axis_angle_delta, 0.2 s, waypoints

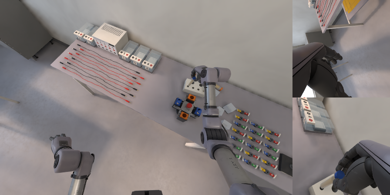R 624 -353 219, 0 0 -100, 98 22 0, 15, tips 15 31 124, 22 61 125, 5 61 125, -11 40 58, -27 38 54. L 189 449 262, -34 69 -64, -94 -21 27, 96, tips 15 12 123, 26 -105 124, 5 -106 125, -16 -106 122, -40 -102 103. Base. Camera 216 -2 917, 36 -1 -93, -3 -100 0

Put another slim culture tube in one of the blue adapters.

right position: -4.6 3.5 2.2; rotation: 0.09 0.04 1.00 11.6; gripper: 0.0; thumb: 0.1 1.3 -0.4; index: 0.0 -0.6 -0.2; middle: 0.0 -0.7 -0.3; ring: 0.0 0.1 -0.2; little: 0.0 0.1 -0.2
left position: 0.0 0.0 0.0
base: 0.0 0.0 0.0
